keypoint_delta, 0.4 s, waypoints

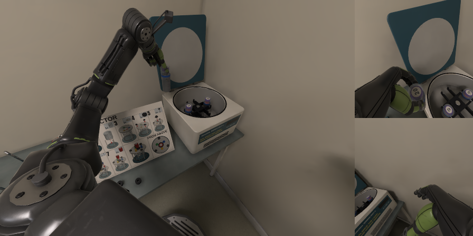R 463 292 109, -52 58 63, 77 1 63, 96, tips 15 -12 123, 21 106 124, 4 106 125, -13 107 122, -28 104 102. L -61 215 566, 40 90 15, 35 0 -94, 37, tips 17 -18 125, 24 -71 125, 6 -71 125, -10 -43 56, -22 -41 51. Base. Head 30 44. Camera 1432, 0 69 72, 100 0 0

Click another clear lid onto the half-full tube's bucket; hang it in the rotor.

R499499499500501501500501501 L499499499495500515505500487t501481497i499509498m500509497r500501500l501501501 B538468499
